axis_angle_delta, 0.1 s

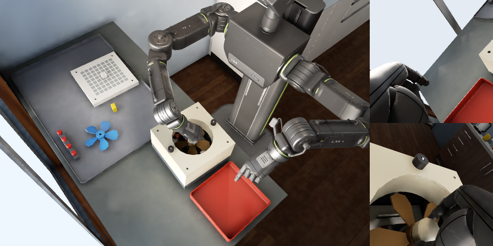R 481 61 120, -1 0 -100, -63 77 1, 17, tips 14 18 104, 13 59 106, 5 37 53, -8 36 47, -18 35 43. L 503 322 289, 0 0 -100, -97 26 0, 61, tips 13 11 103, 13 -89 104, 5 -36 63, -8 -33 56, -18 -33 50. Base. Camera 920 418 1138, -39 -36 -85, -73 68 5

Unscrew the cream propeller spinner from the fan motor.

right position: 0.0 0.0 0.0; rotation: -0.32 0.12 0.94 0.6; gripper: 0.3; thumb: -0.2 1.2 -0.3; index: 0.1 -1.3 -0.4; middle: 0.0 0.0 0.0; ring: 0.0 -0.1 0.0; little: 0.1 -0.1 0.1
left position: 0.0 0.0 0.0; gripper: 6.1; thumb: 0.0 0.0 0.0; index: 0.0 0.0 0.0; middle: 0.0 0.0 0.0; ring: 0.0 0.0 0.0; little: 0.0 0.0 0.1
base: 0.0 0.0 0.0
